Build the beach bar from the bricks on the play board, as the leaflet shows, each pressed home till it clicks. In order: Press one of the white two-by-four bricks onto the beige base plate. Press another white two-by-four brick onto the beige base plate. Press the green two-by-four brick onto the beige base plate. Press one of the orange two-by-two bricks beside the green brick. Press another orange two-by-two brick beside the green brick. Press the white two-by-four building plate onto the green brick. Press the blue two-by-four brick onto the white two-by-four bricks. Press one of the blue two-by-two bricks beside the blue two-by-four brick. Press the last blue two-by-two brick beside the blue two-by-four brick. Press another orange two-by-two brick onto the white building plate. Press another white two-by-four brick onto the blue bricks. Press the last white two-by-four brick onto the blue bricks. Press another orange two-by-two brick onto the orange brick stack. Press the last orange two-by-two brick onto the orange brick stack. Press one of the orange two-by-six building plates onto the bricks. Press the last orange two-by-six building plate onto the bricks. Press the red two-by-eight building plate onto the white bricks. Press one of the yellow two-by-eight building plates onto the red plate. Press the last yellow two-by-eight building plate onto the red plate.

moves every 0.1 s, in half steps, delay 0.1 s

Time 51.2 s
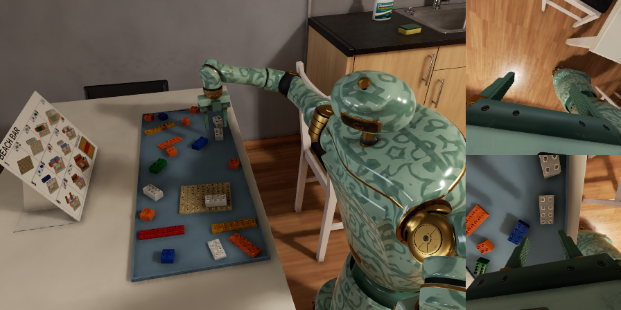C535 R479681564500600499597501524058e549644570 L562653318500600500475500597110e633590333

R499534544503522499500
R500534518502512501500
R500520504
hold
hold
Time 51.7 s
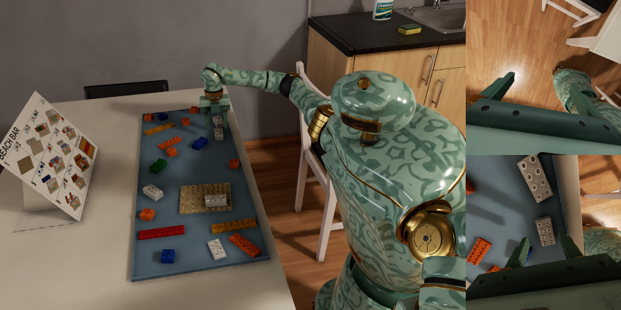C535 R479688573500600499600500509058e550646570 L562653318500600500475500597110e633590333

R500500500
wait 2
R503502499500500500494
R507514499
R512528499501502498500
R509532500
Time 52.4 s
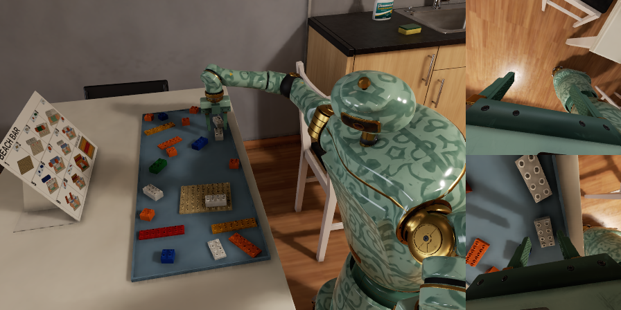C535 R480690572500600500600500509052e551647570 L562653318500600500475500597110e633590333

R504526500
R502514501
hold
hold
R500498500499500502460
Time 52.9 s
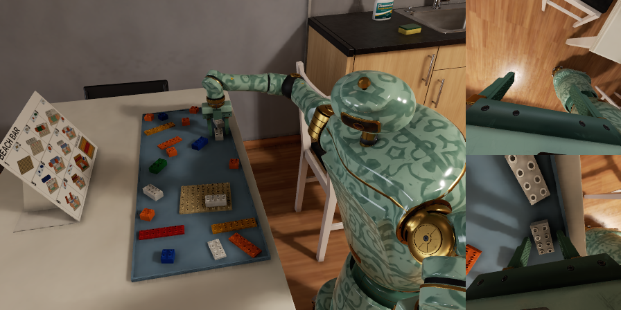C535 R481695572500600500600500508052e552647570 L562653318500600500475500597110e633590333

R500498500499500502460
R500498500500500500460
R500498500500500500490
R500500500500500500490
R502500501500500500490
hold
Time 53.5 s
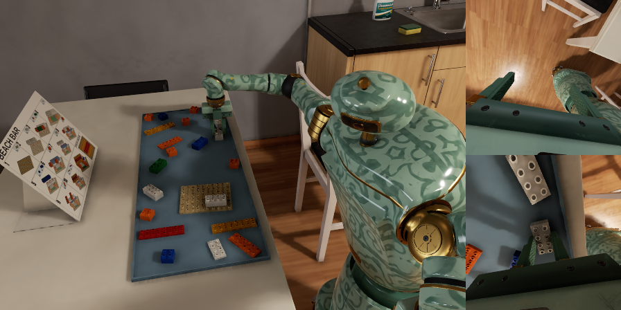C535 R481695572500600500600500508030e553647571 L562653318500600500475500597110e633590333

hold
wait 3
R500466487500488500500
R496438467500474500500
R489438430500460500500
R483458397500452500500
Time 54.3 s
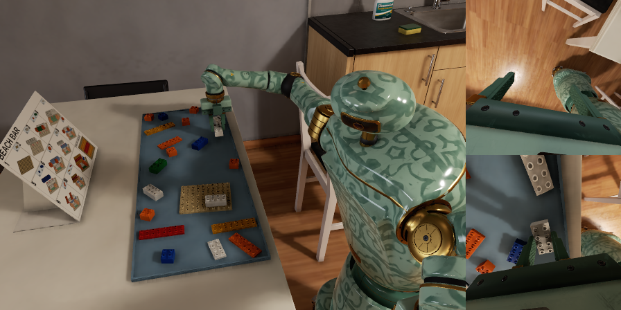C535 R480687568500600500598500520030e552646570 L562653318500600500475500597110e633590333

R480478375500448500500
R480488371498446499500
R480494371498446499500
R480496371498448499500
R481496369498448499500e429476468
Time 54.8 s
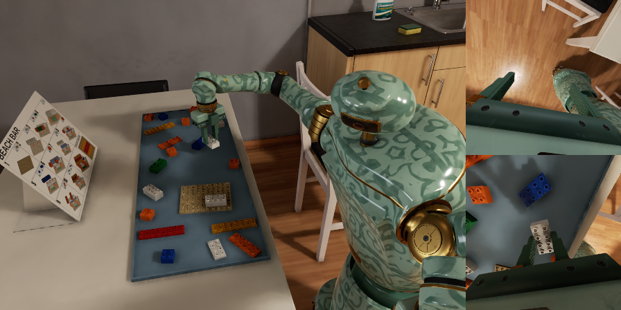C535 R474683536500600501578500562030e540643567 L562653318500600500475500597110e632590333

R481494369497448501500e426472460
R479492368497446501500e425474453
R480496371498448499500e419478442
R478496370498448499500e419478433
R478494370497448501500e423480425
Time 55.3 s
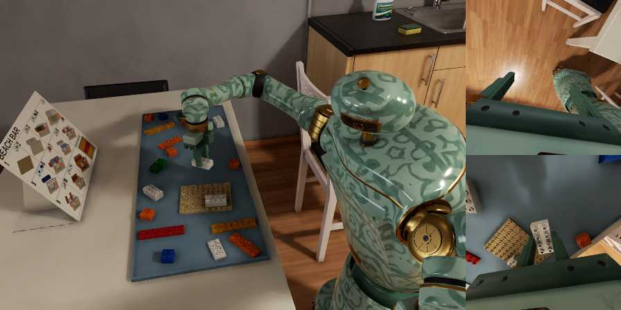C535 R469682502501600501541499591030e520636555 L562653318500600500475500597110e633590333

R480498371497448501500e426486418
R482504376497450501500e434488415
R486522400499456502500
R489538430499466502500
R494544466497480501500
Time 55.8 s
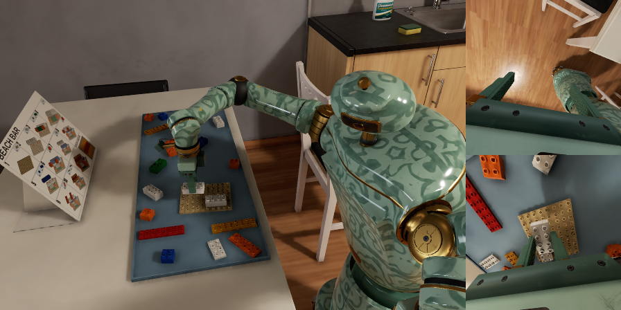C535 R464683475500600501503499600030e502633535 L562653318500600500475500597110e633590333

R497536488
R500520500
hold
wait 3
R502502501
R506504501
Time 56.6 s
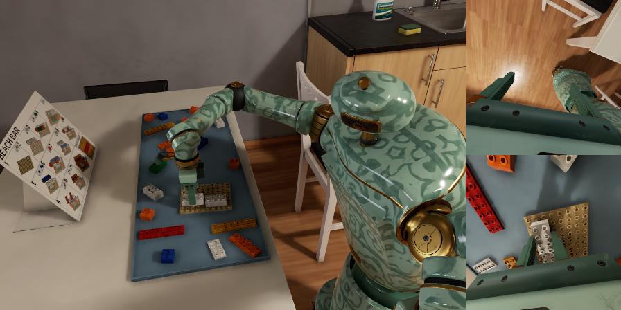C535 R463690470500600500494500600030e500636532 L562653318500600500475500597110e633590333

R508506502500502500500
R506508501
R502510501
R500512500
R500512500
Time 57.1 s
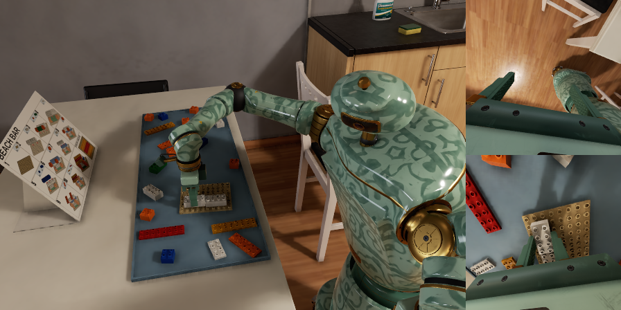C535 R464692470500600500495500600030e500637533 L562653318500600500475500597110e633590333

R502498501
hold
hold
hold
R500498500
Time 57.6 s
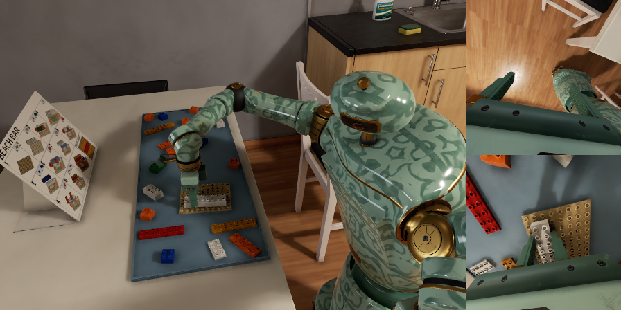C535 R464692470500600500495500600030e500637533 L562653318500600500475500597110e632590333

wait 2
R502500501
hold
R504500500
hold
R501502498
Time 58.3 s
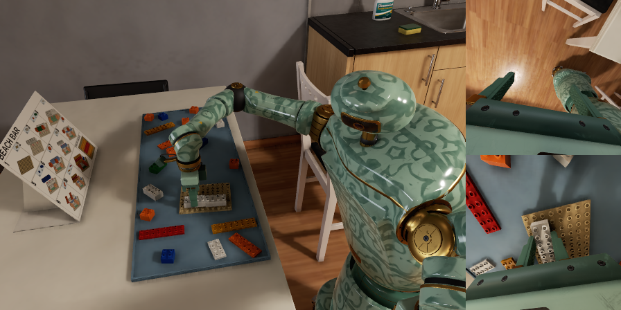C535 R464692470500600500495500600030e500637533 L562653318500600500475500597110e633590333

hold
R499502502
R499502506
R500506504
R502512501
R503516499
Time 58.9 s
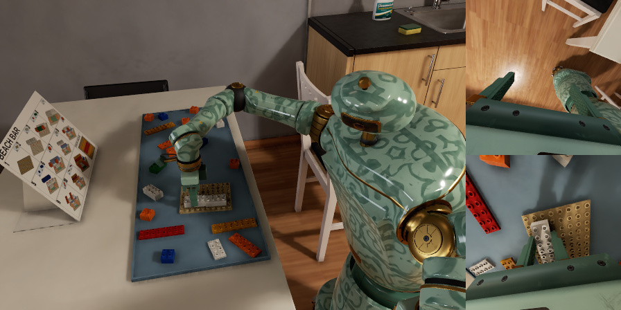C535 R464692471500600500495500600030e500638533 L562653318500600500475500597110e633590333

R503520499
R503526499
R503530499
R498500499500500500500
R500500500501500498500
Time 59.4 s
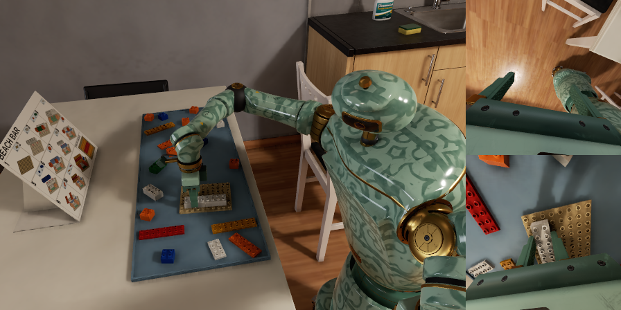C535 R464693470499600500495500600030e500638533 L562653318500600500475500597110e632590333

hold
hold
hold
L500500500
R502502501500500500514
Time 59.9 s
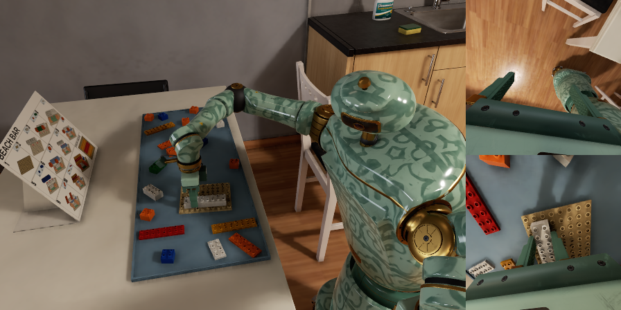C535 R464693470499600500495500600030e500638533 L562653318500600500475500597110e633590333

R503500499501500498500
hold
hold
hold
R497478505500496500500
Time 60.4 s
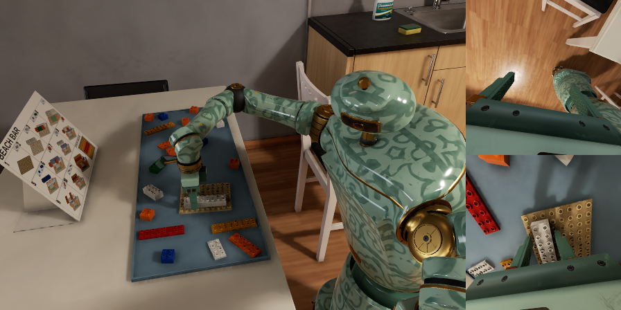C535 R464693470500600500495500600044e500638533 L562653318500600500475500597110e633590333

R495446511500488500507
R476436535500474500500
R451452570498456499505
R431476598498446499500
R427488607500442500500
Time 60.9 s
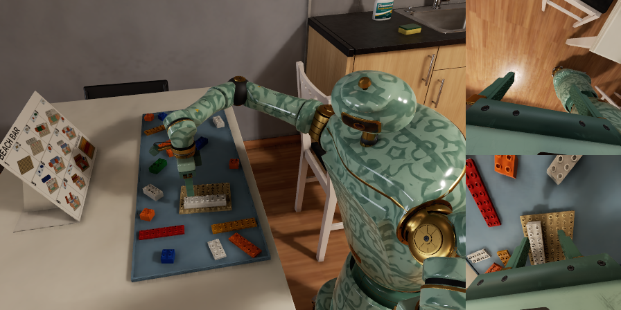C535 R461684475500600500482500598056e502632535 L562653318500600500475500597110e633590333

R427492607499442502500
R428494605499442502500
R427498607501442503500
R426498604501442503500
R433506594502446501500
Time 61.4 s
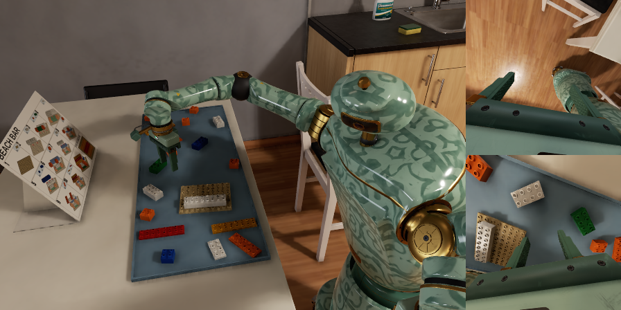C535 R440681505500600499432501573056e504630538 L562653318500600500475500597110e633590333

R447520579502454501500
R464532552501466503500
R482538524501480503500
R495528506
R500512500
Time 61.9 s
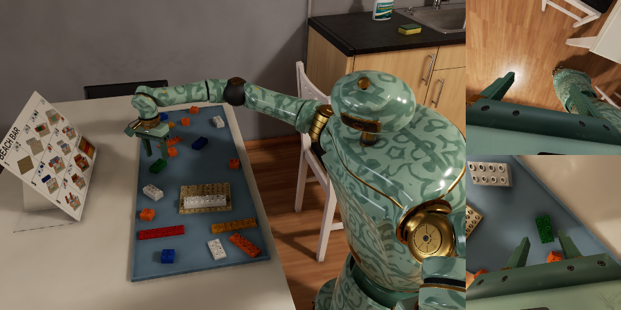C535 R429686523500600500410501544056e500633532 L562653318500600500475500597110e633590333

R500502500
hold
hold
hold
R499514502500502500496
R496528503500504500500
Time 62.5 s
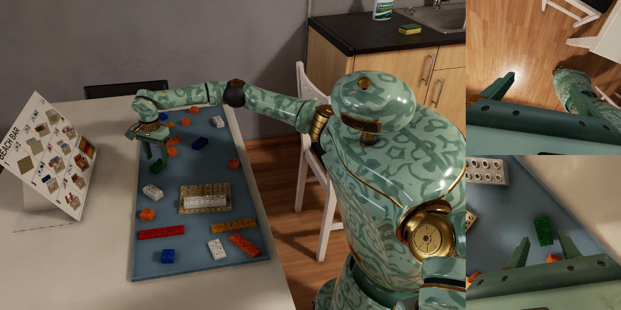C535 R428688523500600500410500544056e500634532 L562653318500600500475500597110e632590333

R496532503500504500500
R500524500
R502512501
hold
hold
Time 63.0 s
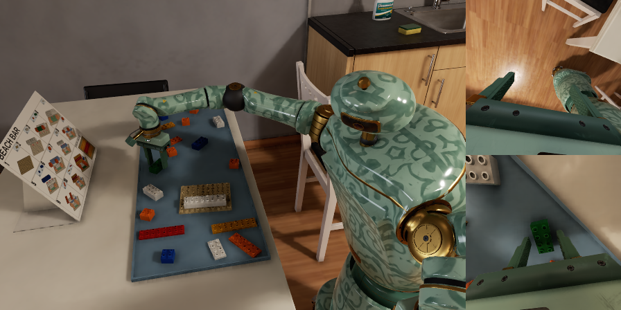C535 R428694523500600500411500546052e499637532 L562653318500600500475500597110e632590333

hold
R501498498500500500460
R500498500500500500460
R500498500500500500460
R502500501500500500490
R502500501500500500490
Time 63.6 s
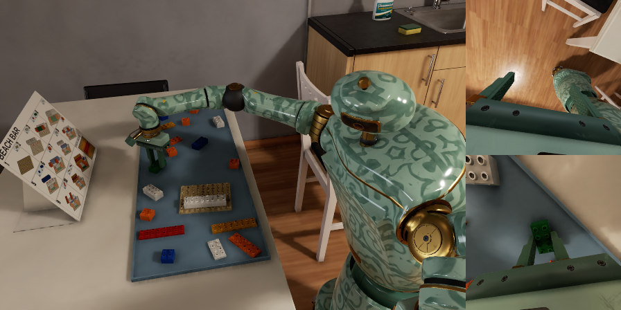C535 R428694523500600500411500546030e499637532 L562653318500600500475500597110e632590333

R502498501500500500490
hold
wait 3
R518474484500516500500
R542452467500534500500
R571450443500552500500
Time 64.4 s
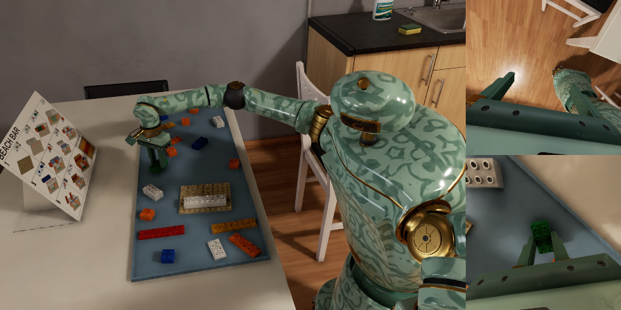C535 R429693522500600500413500549030e500636533 L561653318500600500475500597110e632590333

R593466427500562500500
R604480417501566498500
R608484417499566497500
R609486415499566497500
R606488418499564497500
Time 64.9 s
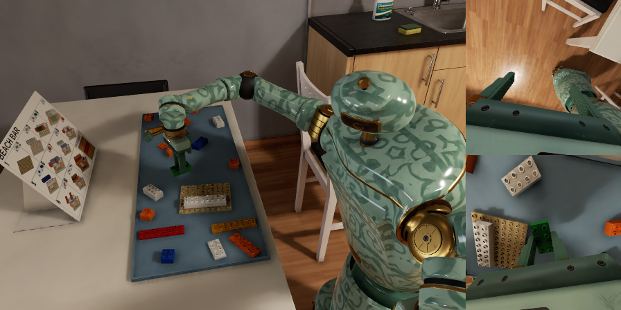C535 R454685501499600501455499589030e510633546 L562653318500600500475500597110e632590333

R590504428499558497500
R571520445499548497500
R542530467499530497500
R518532486498516499500
R506522496
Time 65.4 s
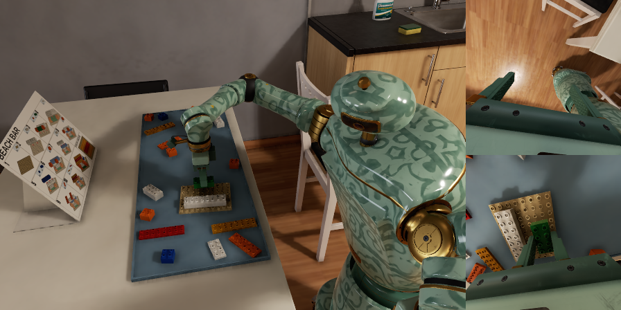C535 R471688487500600501493499600030e511636547 L562653318500600500475500597110e632590333

hold
hold
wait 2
R500500500
R500504500
R502506501
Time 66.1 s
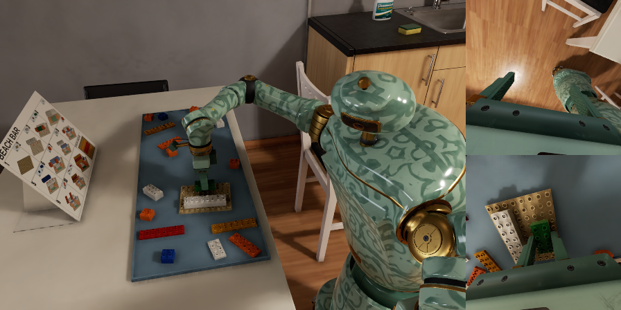C535 R471690487500600500495500600030e511637547 L562653318500600500475500597110e632590333

R502508501
R503510499
R501512498e500496500
R500498500e500500500
R501498503501500498500
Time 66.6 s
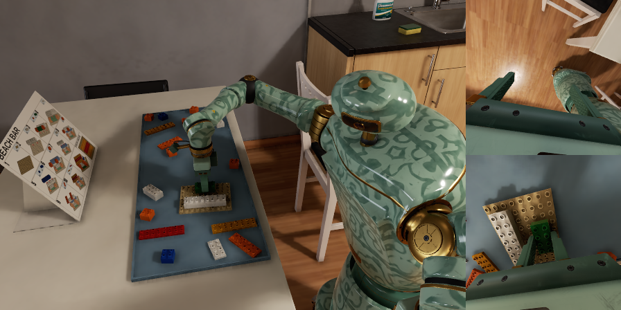C535 R471692487499600500495500600030e511638548 L562653318500600500475500597110e632590333

hold
hold
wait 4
R502500501
R501502498
hold
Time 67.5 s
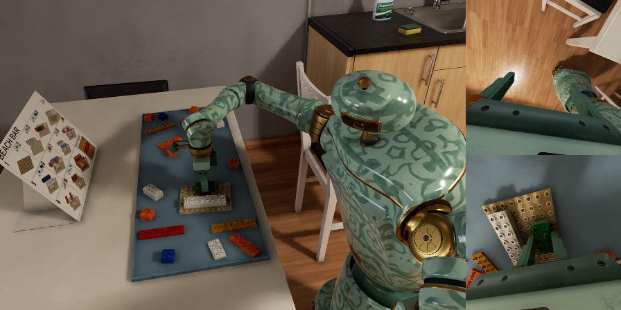C535 R471692487500600500495500600030e511638548 L562653318500600500475500597110e632590333

R499502497
R497502501
R501500503
R507500503
R505504503
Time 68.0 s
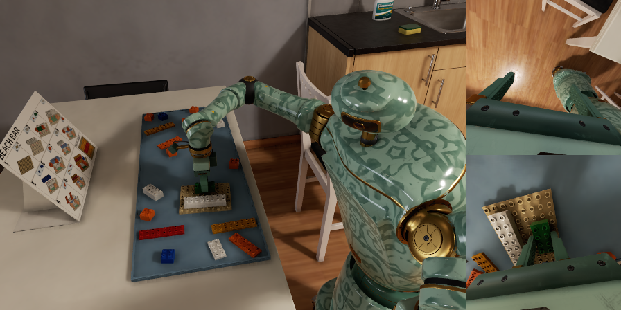C535 R471692487500600500495500600030e511638547 L562653318500600500475500597110e632590333

R500508500
R498512499
R498516499
R497522501
R497526501
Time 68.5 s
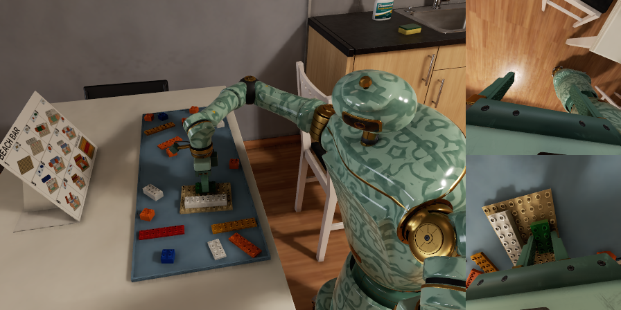C535 R472692487500600500495500600030e511638547 L562653318500600500475500597110e632590333

R497530501
R497530501
R497502501
hold
hold
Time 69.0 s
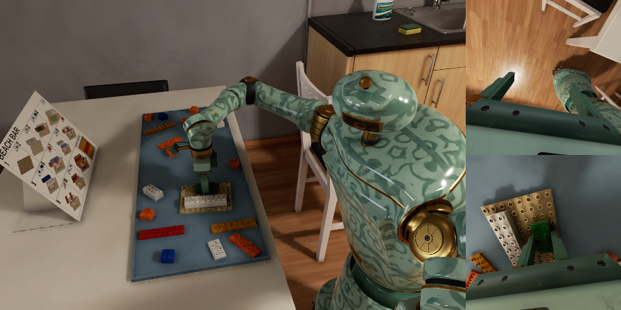C535 R471693487500600500495500600030e511639548 L562653318500600500475500597110e632590333

hold
hold
L500500500
R500500500
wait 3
R502500501500500500514
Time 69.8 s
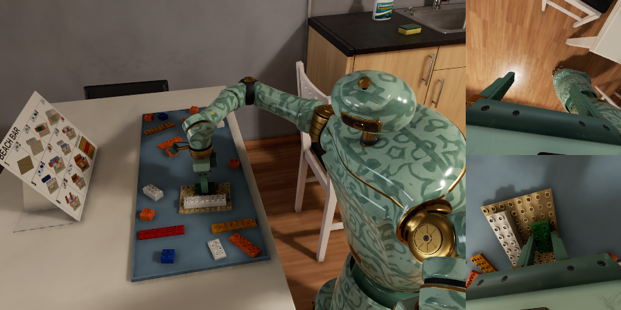C535 R471693487500600500495500600030e511639547 L562653318500600500475500597110e632590333

hold
R502500501
hold
R502498501
R503478504500502500500
R504450506500504500509
R521440530500506500500
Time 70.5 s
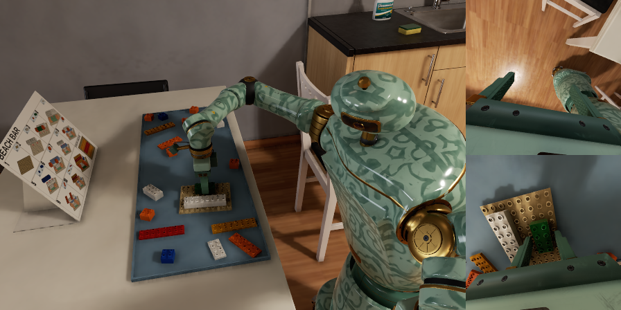C535 R472692487500600500495500600044e511638548 L561653318500600500475500597110e632590333

R543450563501510498506
R558470587501512498500
R563484595500512500500
R563494595500512500500
R562498594501514498500
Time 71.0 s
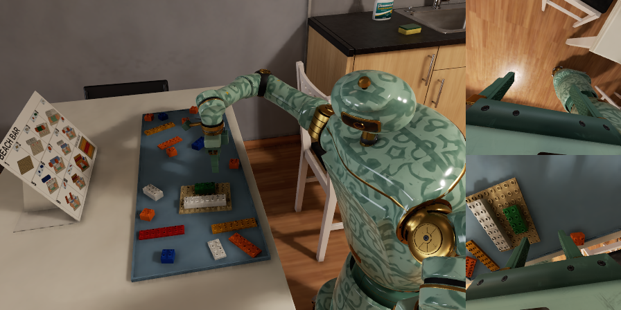C535 R481682500500600500503500600058e526638560 L562653318500600500475500597110e632590333

R554510581501512498500
R543524563503510499500
R526532539503506499500
R512532517
R505522504
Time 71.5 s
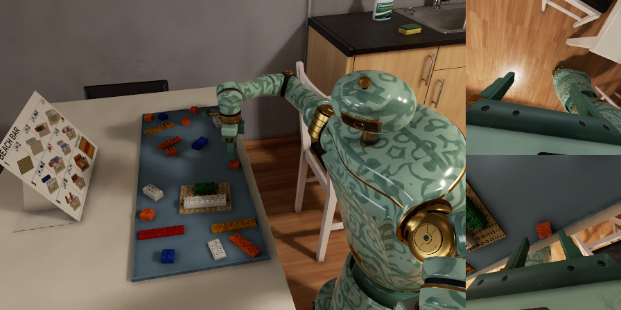C535 R494685521500600500513500599058e546644569 L562653318500600500475500597110e633590333

R502510501
hold
hold
hold
R501514498500500500494
R502530496
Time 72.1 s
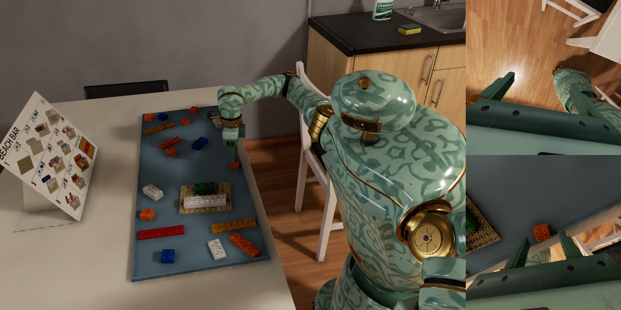C535 R495688521500600500513500599058e547645569 L562653318500600500475500597110e632590333

R502532496
R503524499
R502512501
hold
hold
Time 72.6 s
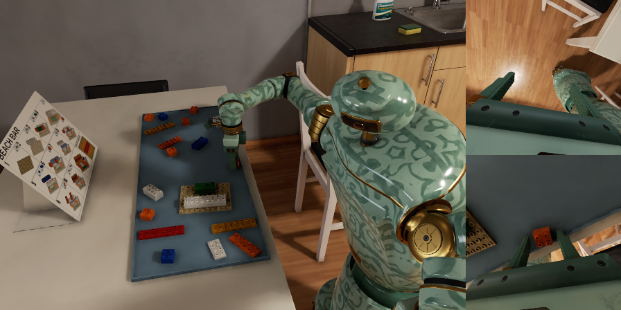C535 R495695521500600501513499599052e548645570 L562653318500600500475500597110e632590333

R500498500500498500460
R500498500500498500460
R500500500500500500470
hold
hold
hold
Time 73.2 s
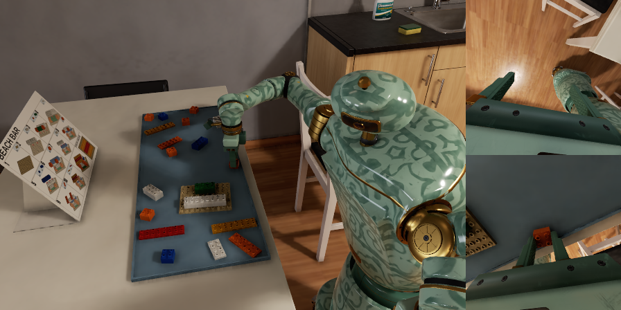C535 R495695521500600500513500599030e548645570 L562653318500600500475500597110e632590333

R497470488500496500500
R491442467500494500500
R482440431500490500500
R471458402500486500500
R466474386498484499500e390458443
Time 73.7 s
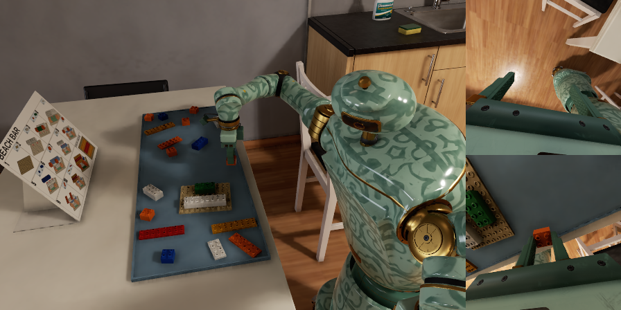C535 R492685511500600501507499600030e540643567 L562653318500600500475500597110e632590333

R467486387498484499500
R475506408497486501500
R483530434497490501500
R490540464497494501500
R497536488
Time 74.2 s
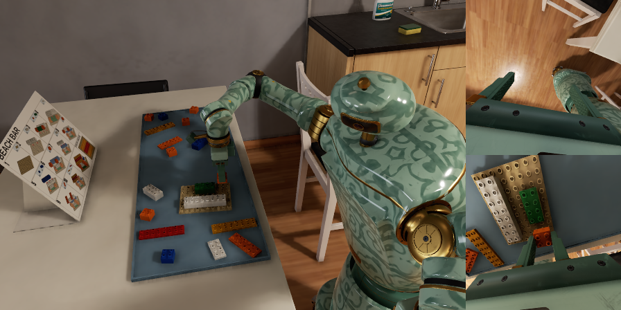C535 R485686488501600501496499600030e517636553 L562653318500600500475500597110e632590333

R500522500
hold
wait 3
R500500500
R496502500
R491504500
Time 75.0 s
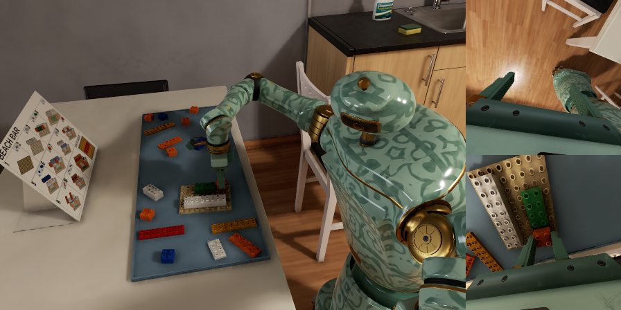C535 R485690487500600500495500600030e516638553 L562653318500600500475500597110e632590333

R494508499
R498510499
R502510501
R502510501
R500498500
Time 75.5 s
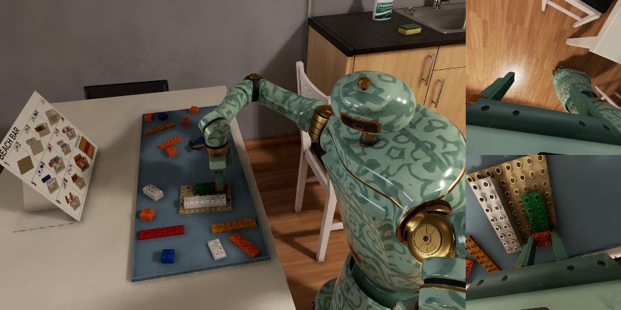C535 R483692487500600500495500600030e515638552 L562653318500600500475500597110e632590333

R502498501
hold
hold
hold
hold
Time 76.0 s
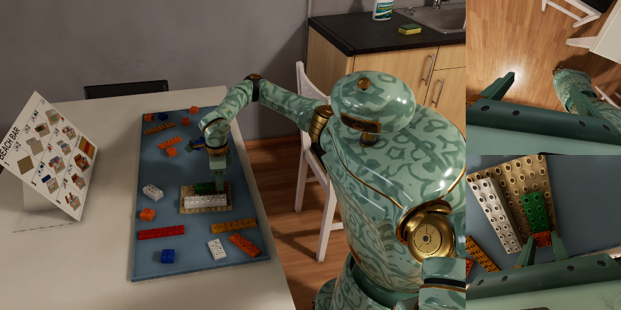C535 R483692487500600500495500600030e515638552 L562653318500600500475500597110e632590333

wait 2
R502500501
R504500500
R505500498
R502502496
R499502497
R498502504
R499502506
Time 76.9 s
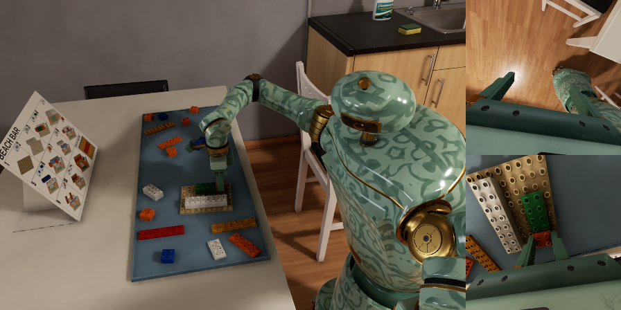C535 R484692487500600500495500600030e515638552 L562653318500600500475500597110e632590333

R500506504
R502510501
R500514500
R500518500
R500520500
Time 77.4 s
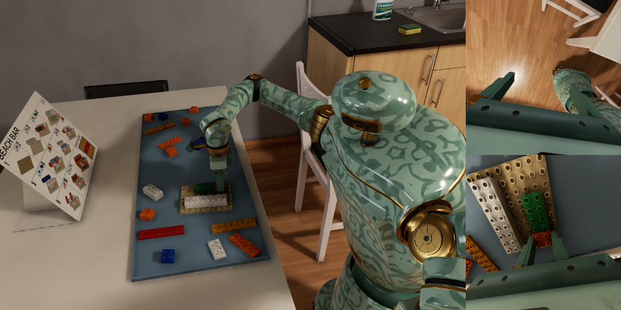C535 R484693487500600500495500600030e516639552 L562653318500600500475500597110e632590333

R500500500
hold
hold
hold
hold
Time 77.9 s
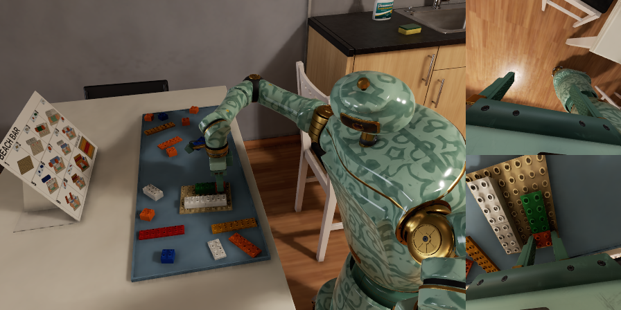C535 R484693487500600500495500600030e515639552 L562653318500600500475500597110e632590333

hold
R500500500500500500514
R502500501
hold
hold
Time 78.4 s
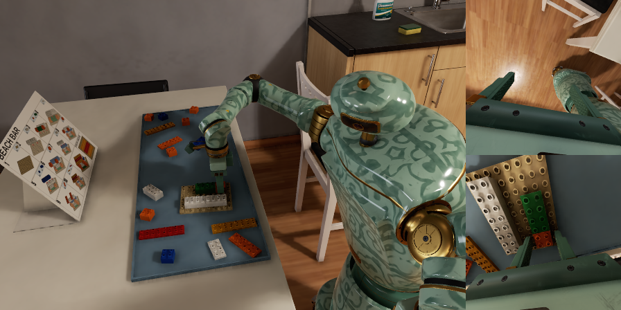C535 R484693487500600500495500600044e515639552 L562653318500600500475500597110e632590333

R500498500
R497478496500502500500
R492446494500504500507
R465438481500510500500
R427454463500516500512
